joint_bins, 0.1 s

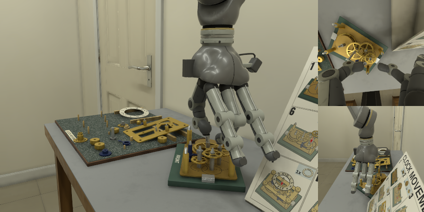R joints -38 59 -57 106 46 62 30, 590 -48 91, 1 -1 -100, -13 -99 1, 34, tips 0 -30 158, 30 123 158, 0 27 160, -30 123 158. Torso joints 877. Base. Camera 267 -438 267, 45 86 -22, 89 -46 1

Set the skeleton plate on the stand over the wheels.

126 124 126 129 122 131 126 57 128 128 128 128 128 128 128 128 128 128 128 128 128 128 128 128
